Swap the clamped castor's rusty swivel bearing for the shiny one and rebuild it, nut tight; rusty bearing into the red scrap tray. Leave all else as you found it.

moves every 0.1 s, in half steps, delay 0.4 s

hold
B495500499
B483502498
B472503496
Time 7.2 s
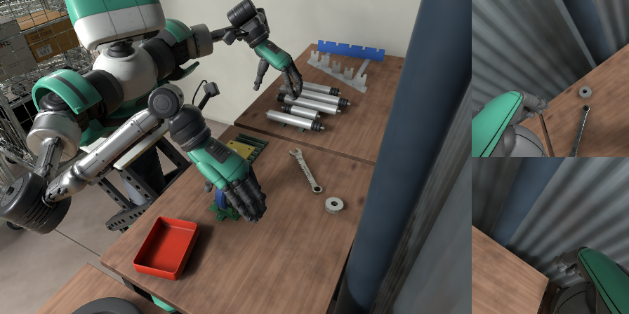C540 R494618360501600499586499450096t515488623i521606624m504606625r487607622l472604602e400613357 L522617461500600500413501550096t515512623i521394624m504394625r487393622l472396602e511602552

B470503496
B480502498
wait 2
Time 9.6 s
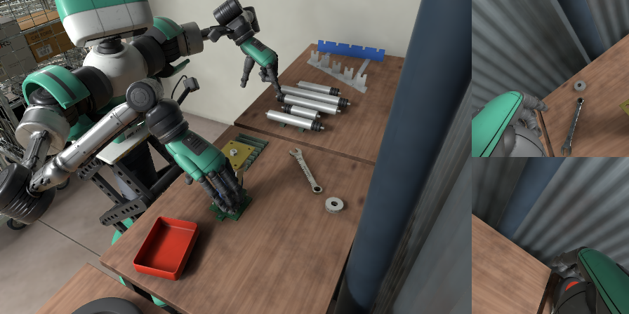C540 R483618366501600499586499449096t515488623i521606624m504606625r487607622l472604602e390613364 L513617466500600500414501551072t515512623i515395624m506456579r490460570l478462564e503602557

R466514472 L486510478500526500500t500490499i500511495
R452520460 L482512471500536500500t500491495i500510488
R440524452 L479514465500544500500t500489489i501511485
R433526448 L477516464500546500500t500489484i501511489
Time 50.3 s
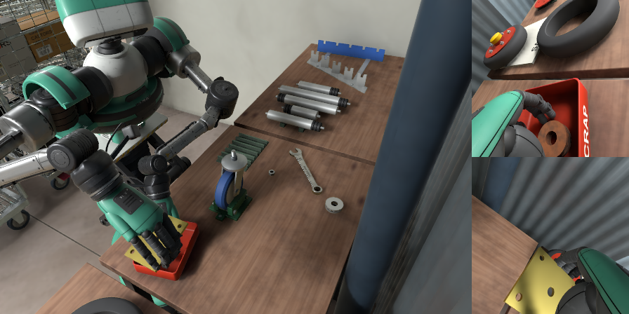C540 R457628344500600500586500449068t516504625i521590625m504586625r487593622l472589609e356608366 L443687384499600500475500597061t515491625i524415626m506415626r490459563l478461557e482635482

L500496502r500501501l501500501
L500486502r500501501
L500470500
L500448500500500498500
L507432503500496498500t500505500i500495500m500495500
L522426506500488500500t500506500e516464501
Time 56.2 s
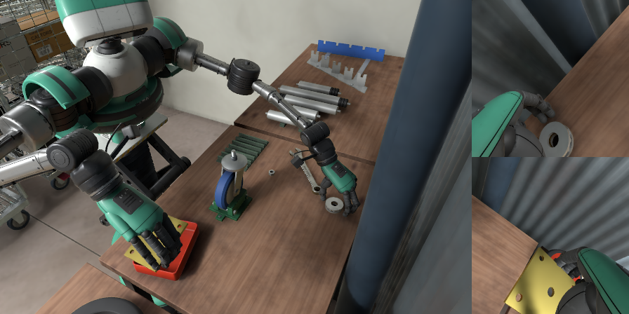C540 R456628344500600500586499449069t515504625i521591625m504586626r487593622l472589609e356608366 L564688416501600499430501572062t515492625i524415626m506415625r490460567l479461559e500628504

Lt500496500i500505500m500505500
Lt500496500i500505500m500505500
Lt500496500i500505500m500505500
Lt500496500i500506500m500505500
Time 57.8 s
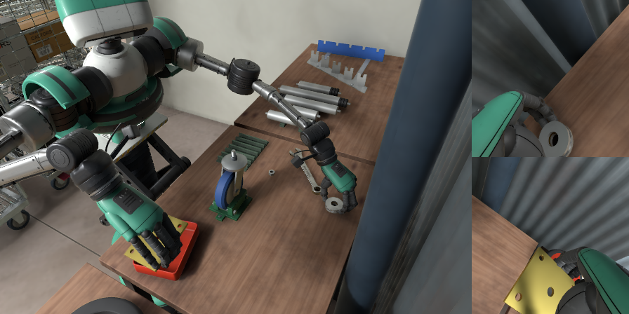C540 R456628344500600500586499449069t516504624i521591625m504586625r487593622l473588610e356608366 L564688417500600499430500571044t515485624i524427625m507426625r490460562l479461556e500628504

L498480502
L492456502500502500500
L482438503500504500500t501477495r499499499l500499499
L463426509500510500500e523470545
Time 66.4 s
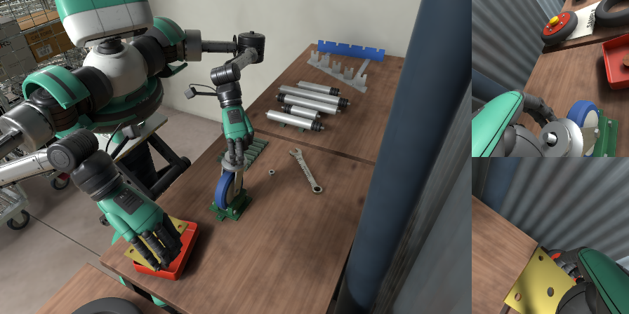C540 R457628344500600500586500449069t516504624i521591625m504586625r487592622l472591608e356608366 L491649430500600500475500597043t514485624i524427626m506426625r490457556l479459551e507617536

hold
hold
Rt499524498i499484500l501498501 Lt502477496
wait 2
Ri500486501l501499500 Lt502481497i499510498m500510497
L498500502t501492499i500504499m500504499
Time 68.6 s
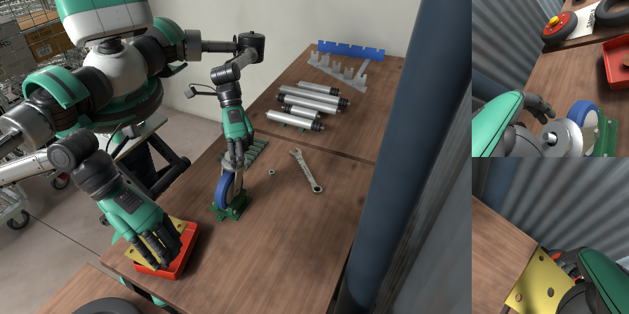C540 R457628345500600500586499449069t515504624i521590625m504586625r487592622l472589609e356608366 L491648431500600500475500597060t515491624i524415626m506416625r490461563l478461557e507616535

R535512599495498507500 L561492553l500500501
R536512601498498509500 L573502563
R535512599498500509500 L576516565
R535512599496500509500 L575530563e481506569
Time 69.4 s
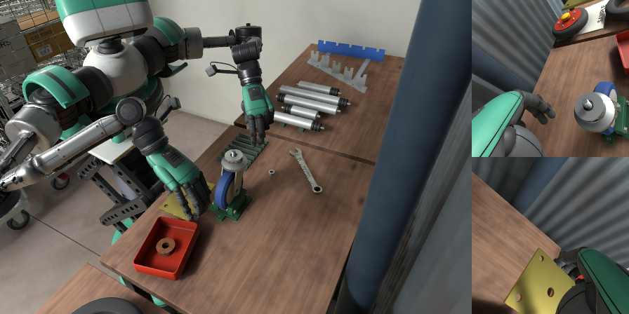C540 R469634380490599495586506449069t515504624i521590625m504586625r487592622l472589609e380611363 L509642446500600500475500597060t515491624i524415626m506416625r490460566l479461560e504615554

R536514595497500507500e591472529 L513598514500500500500
R535514589497500507500e580450534 L510592510
R533514577t502525499i499485501m500500501r501496500l499501500e568450536 L505582507
R531514567498498502500e557468534 L503570504
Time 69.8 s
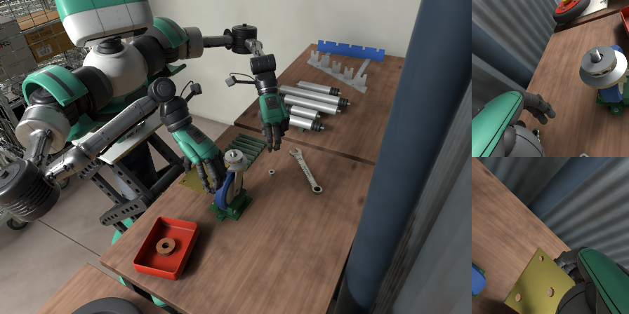C540 R476637401485599492586509449069t515504624i521590625m504586625r487592622l472589609e401610366 L518659453500600500475500597060t515491624i524415626m506416625r490460566l479461560e500620561

R530518561e554476537 L498556502
R531516557e550476539 L500534500
R525512544 L500516500
R516506530
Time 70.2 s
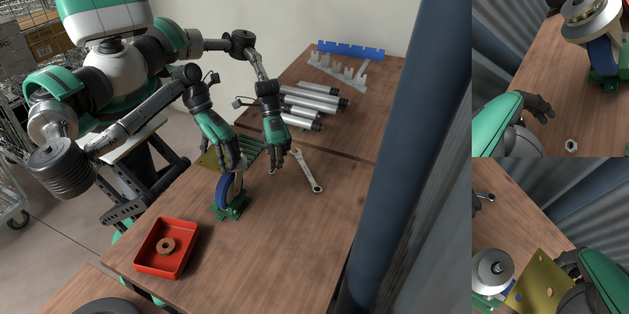C540 R483640417481598490585512449069t516504624i521591625m504586626r488592622l472590609e413603372 L520676455500600500475500597060t515491624i524415626m506416625r490460566l479461560e499624562

R509502515
hold
Rt500524498i500483500r500496500
hold
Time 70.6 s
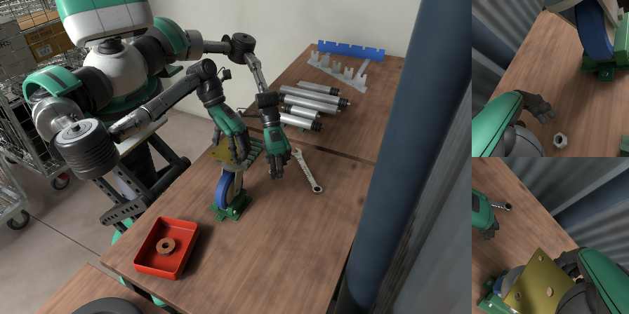C540 R489644429480597490586512450069t516504625i521591626m504586626r488592622l472591609e424599380 L521685455500600500475500597060t515491624i524415626m506416625r490460566l479461560e499627561

hold
Rt500525498i500486500m500497498l500499500 Lt500501500i499498500m500502499
R498498500500502500500 Lt500507501i497492501m499517492
Lt500515501i494485500m499533476
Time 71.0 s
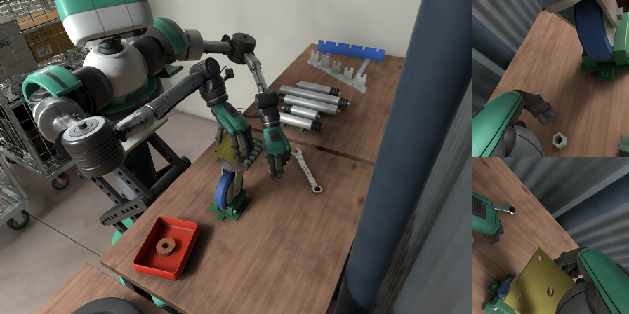C540 R491644431480598490586512450069t516504625i521590625m504586626r488592622l472591609e425599381 L520685455500600500475500597060t515491624i524415626m506416625r490460566l479461560e499627561

Rm500500501l501499500 Lt500518499i494484498m500533460
Lt500513497i494489497m501520461
hold
Lt500503499
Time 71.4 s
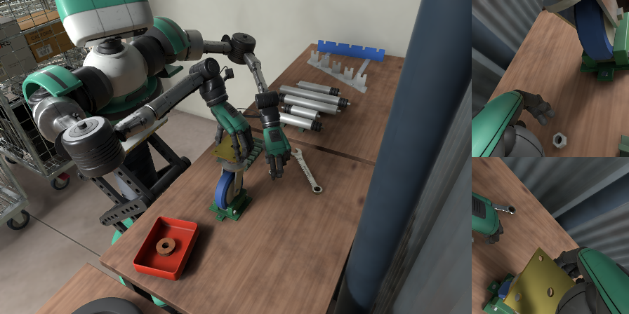C540 R490644431480598490585512449068t516504624i521590625m504584625r488592622l472590609e425599381 L520685455500600500475500597061t515493625i523412626m506422623r490460566l479461560e499627561

Lm500500497
hold
Lm500500499
hold
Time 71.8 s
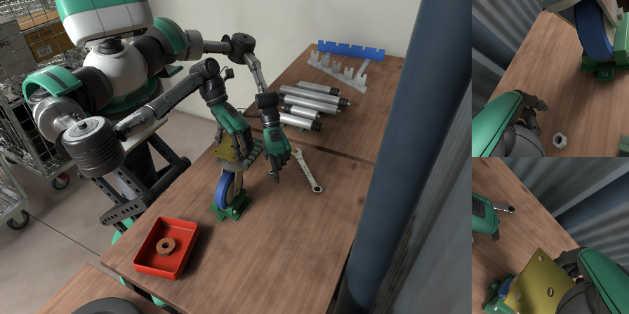C540 R490644431480598490585512449068t516504624i521590625m504585626r488592622l472591608e425599381 L521685455500600500475500597071t515511623i515395624m506456576r490460566l479461560e499627561

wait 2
Lt500490502i500511502
R500500500 Lt500484501i500516500
R500504500 Lt500485499i500515496
R500508500 Lt500489493i500512488
R498508500 Lt500490487i501512484
R498508500 Lt501490485i502511488
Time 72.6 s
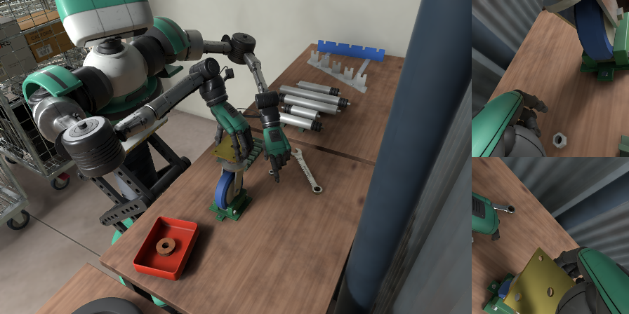C540 R490644431480598490585512449068t516504624i521590625m504585626r488592622l472591608e425599381 L520685455500600500475500597057t515503625i515406625m506456574r490460566l479461560e499627561

R500510500 Lt501490489i502510495
R500510500 Lt501488494i501506499
R500510500 Lt501490498i500505500
R500510500 Lt500500499i500503499
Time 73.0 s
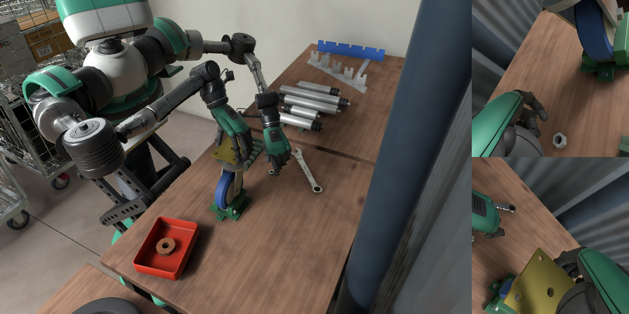C540 R490646431480598490585512449068t516504624i521590625m504585626r488592622l472591608e425600381 L521685455500600500475500597035t516489614i516422610m506456574r490460566l479461560e499627561

R498510500t499525498m500499499r499496500 Lt499505500i500501500
R498508500 Lt500501500i500501500
R500508500 Lt500498500
R500510500 Lt500497500
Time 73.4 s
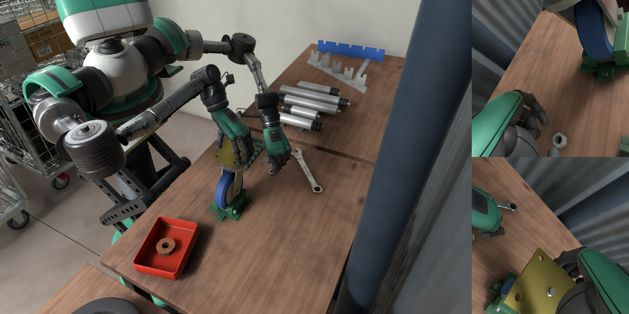C540 R491649431480598490585512449068t516504624i521590625m504585626r488592622l472591608e426601381 L521685455500600500475500597018t517476606i517431607m506456574r490460566l479461560e499627561

R498508500 Li500502500
R498496500 Lt501494499i501506498m500500498r500500498l500500498
Lt501490497i502510496m500500497r500500497l501500497
Lt501489497i502510496m500500497r500500497
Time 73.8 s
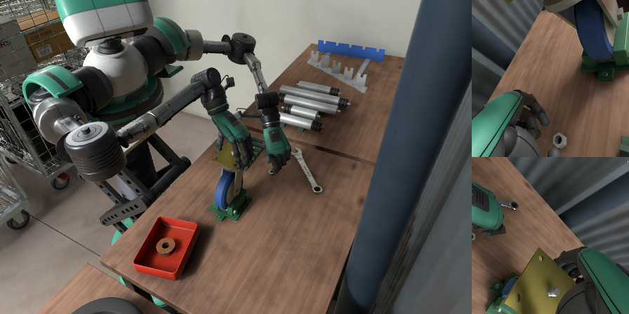C540 R491651431480598490585512449068t514504624i521590625m504585625r487592622l472591608e426602381 L520685455500600500475500597018t517477606i517432607m506456574r490460566l479461560e499627561

Lt501491498i501506498m500500497r500500497l501499497
Lt501494499i500502500m500500497r500500497
Rt502524498l500497501 Lm500500497r500500497l500500498
Lt499511503i498489504m500500502r500500505l500501504
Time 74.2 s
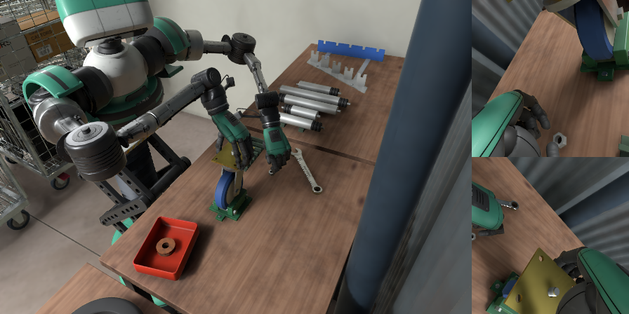C540 R491651431480598490585512449068t514504624i521590625m504585625r487592622l472591608e426602381 L521685455500600500475500597004t517468604i519441604m506456571r490460563l479461557e499627561

Lr499499504l500501505
Lt499508501r499499504
Lt500503501m500500504r500500502
R500500500t500516500i500491501r500497500l500499500 L500500500
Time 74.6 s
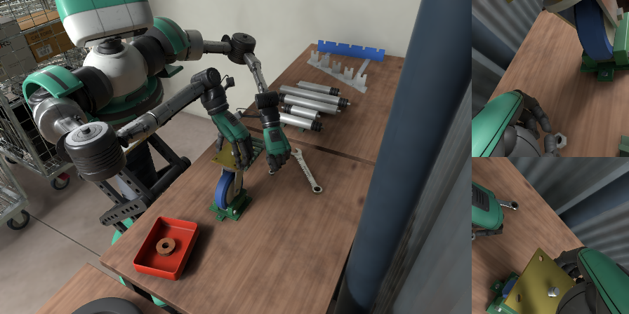C540 R490651431480598490585512449068t515504624i521590625m504585625r487592622l472591608e425602381 L520685455500600500475500597000t518462603i519443604m506456568r491460561l479460555e499627561

Rt500504500i500498500r500499500l500499500 L500506500
Rt500499500i500501500m500501500r500501500l500501500 L500514500
Rt500499500i500501500m500502500r500502500l501500500 L500520500500498500500
Rt500501500r500501500l500501500 L502522500
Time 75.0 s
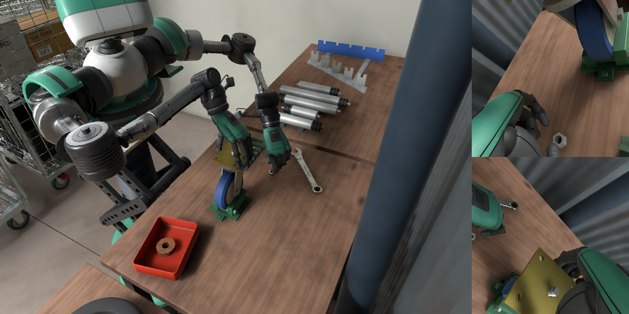C540 R491651431480598490585512449068t516504624i521590625m504585625r487592622l472590608e425602381 L521685455500600500475500597014t517473606i517432608m506457574r490460566l479461560e499627561

Rt500501500m500502500r500501500l500501500 L502520500
Rt500496500i500504500m500506500r500505500l500505498 L500516500
Rt500490500i500509500m500513500r500511500l500509496 L498514500
Rt500486498i500515498m500517500l500511495 L500510500t500496500i500504500
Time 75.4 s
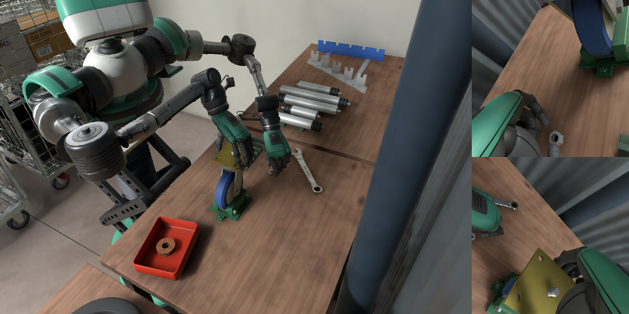C540 R491651431480598490585512449073t515501624i521592625m504586625r487593622l472591608e425602381 L521689455500600500474500597014t518474607i517432608m506457574r490460566l479461560e498629561

R502500500t500491499i500509499m500513500r500507500l499509495 Lt500495500i501505500
R504500499r500504500 L500500500i501505500
R504500497 Li501505500
Lt500499500i500505500
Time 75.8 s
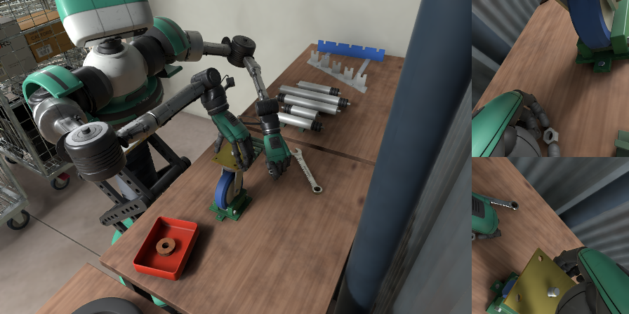C540 R491651431480598490585512449095t515491624i521603625m504599625r487603622l472600605e425602381 L521692455500600500474500597013t518473607i517433608m506457574r490460566l479461560e498630560

R502498498i500499500 Lt500502499i500501499
R502496500 Lt500498498i500502498m500500498r500500498l500500498
R502488500 Lt501495497i501504497m500500497r500500497
R500478500 Lt501494498i501505498m500500497r500500497l501500497
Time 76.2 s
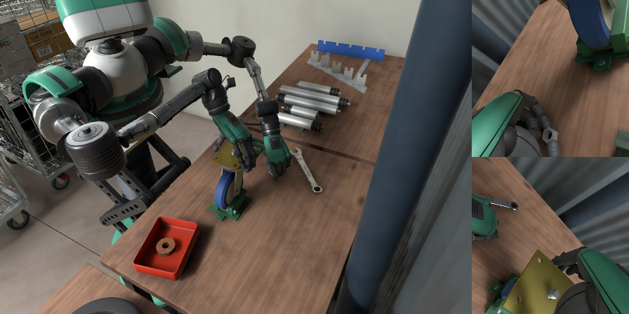C540 R491651430480598490585512449096t515487623i521607624m504606625r487607622l472601604e426602381 L521692455500600500474500597007t517469607i518438608m506457574r490460566l479461560e498630560

R498464500 Lt500494498i501507498m500500497r500500497
R498454498 Lm500500497r500500497l501499497
R497454493500500498500 Li501508497m500500497r500500497
R490460478501500496500 Lt500494497m500500497r500500497l500500498
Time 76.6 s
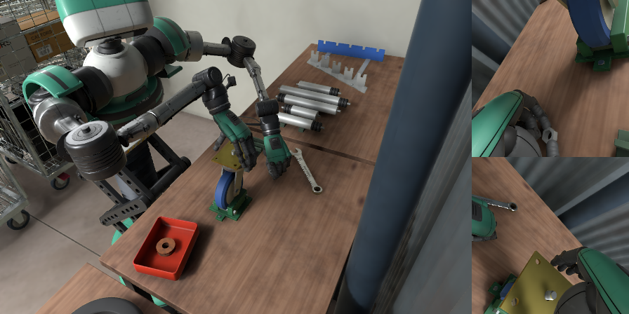C540 R492648430480598490585512449096t515487623i521606624m504606625r487607622l472601604e426601381 L521693455500600500474500597006t518469606i518439607m506456571r490460564l479461557e498630560

R479472455505500493500 Lm500500497r500500497l500500498
R472482436506500489500
R468488427506500489500 Lm500500497r499499498l500499498
R467488425506500489500
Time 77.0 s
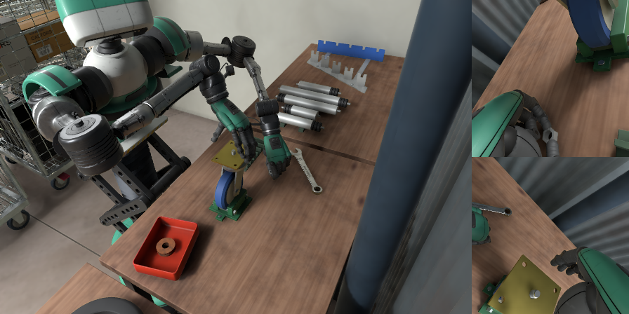C540 R491639428482598491585511449096t515487623i521606624m504606625r487607622l472601604e423597379 L521692455500600500474500597006t518468606i518439608m506456568r491460560l479460554e498630560

R467490425506500489500
R468490427506500487500 Lm500499499r500499499l500499499
R471490432506500489500
R475490442504502491500
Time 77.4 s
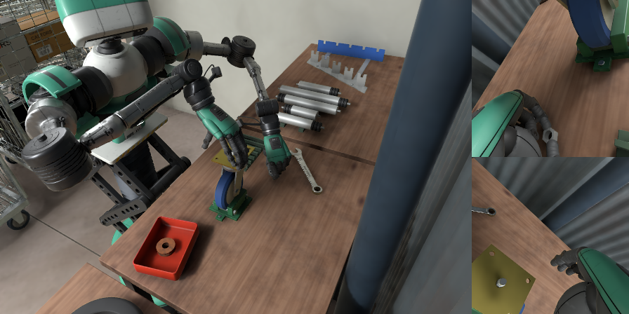C540 R485636413490599495586506450096t515487623i521606624m504606625r487607622l472601604e407599369 L521692455500600500474500597006t518468606i518439608m506456564r490459557l479459552e498630560

R482494461503502493500 Lr500498499
R490496478
hold
hold
